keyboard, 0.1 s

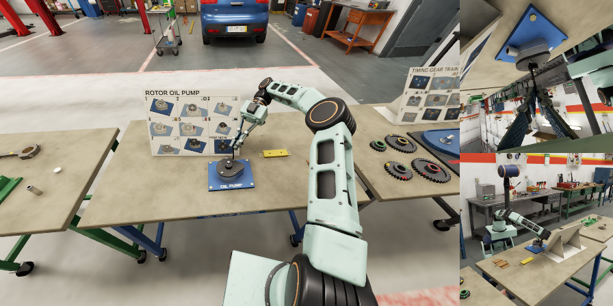R 22 455 456, -51 44 -74, 83 0 -56, 5. Base. Head 12 48. Camera 602, 0 74 67, 100 0 0

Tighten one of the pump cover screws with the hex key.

> f1 e1 x5
